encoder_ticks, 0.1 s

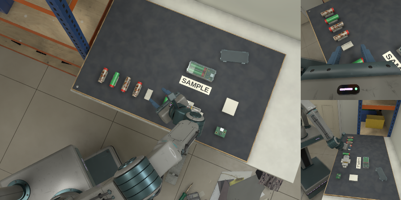R joints 2 44 12 101 51 55 46, 541 229 82, -18 73 -66, 97 24 0, 53. Torso joints 491. Camera 397 20 1347, 9 16 -98, 89 -46 0
2070,2550,2189,3192,2624,2677,2576,53,491

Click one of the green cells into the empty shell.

2068,2555,2187,3181,2614,2688,2577,53,491
